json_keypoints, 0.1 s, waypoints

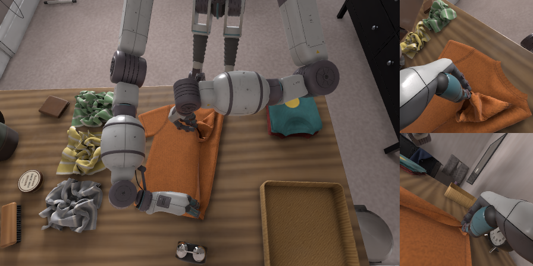R 900 75 820, 2 49 -87, 2 87 49, 0, tips 21 50 153, 29 64 155, 4 60 154. L 578 3 821, -1 43 -90, -1 90 43, 0, tips 21 -51 154, 29 -68 155, 4 -58 154. Base. Camera 964 157 1641, -39 -13 -91, -19 98 -6
{"right": {"points": [897.1, 16.0, 924.8, 899.3, 66.0, 815.3, 899.8, 83.4, 825.1], "thumb": [20.7, 50.4, 153.0], "index": [29.5, 63.7, 154.9], "middle": [4.2, 60.0, 153.6]}, "left": {"points": [579.7, -47.9, 929.2, 578.3, 12.3, 824.9, 578.5, -5.8, 816.4], "thumb": [20.9, -51.2, 153.9], "index": [29.3, -68.0, 155.5], "middle": [3.8, -58.5, 153.6]}, "base": [0.0, 0.0, 0.000]}

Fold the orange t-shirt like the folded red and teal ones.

{"right": {"points": [897.3, 15.9, 923.4, 899.4, 65.8, 813.8, 899.9, 83.3, 823.6], "thumb": [26.3, 86.3, 134.9], "index": [28.6, 38.1, 142.2], "middle": [6.9, 49.2, 147.4]}, "left": {"points": [579.6, -48.9, 925.5, 578.2, 11.4, 821.2, 578.4, -6.7, 812.7], "thumb": [26.4, -90.8, 134.4], "index": [28.8, -41.1, 142.6], "middle": [6.8, -48.9, 147.8]}, "base": [0.4, -0.2, 0.000]}
